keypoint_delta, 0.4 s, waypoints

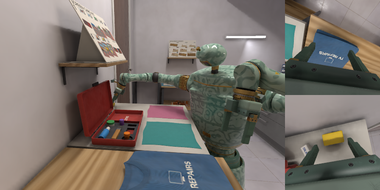R -232 362 1266, -46 89 6, 10 -1 99, 85. L 316 259 500, -17 98 -11, 11 -9 -99, 96. Base. Camera 427, 0 24 97, 100 -1 0

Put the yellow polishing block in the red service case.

R492511502500500500498500500 L499499500 B500500500
